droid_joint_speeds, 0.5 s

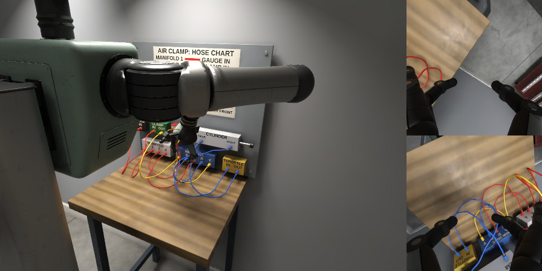R joints 92 48 -94 138 -72 -7 110, 379 -112 207, 8 25 -96, 35 90 27, 62, tips 0 -40 138, 23 103 129, 0 39 140, -23 103 129. L joints 105 79 -121 141 -78 -11 91, 307 339 153, 0 0 -100, -52 86 0, 62, tips 0 41 138, 23 -103 129, 0 -39 140, -23 -103 129. Torso joints 864. Base. Camera -295 -495 604, 85 37 -37, 41 -91 3

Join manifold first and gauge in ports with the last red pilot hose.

[0.32, 0.42, -0.50, 0.03, -0.06, 0.05, -0.22, 0.51, 0.000, 0.000, 0.000, 0.000, 0.000, 0.000, 0.000, 0.000, 0.000, 0.000, 0.000, 0.000, -0.02, -0.01, -0.01, -0.01, 0.02, -0.02, -0.01, 0.51, 0.000, 0.000, 0.000, 0.000, 0.000, 0.000, 0.000, 0.000, 0.000, 0.000, 0.000, 0.000, 0.006, 0.000, 0.000, 0.000]
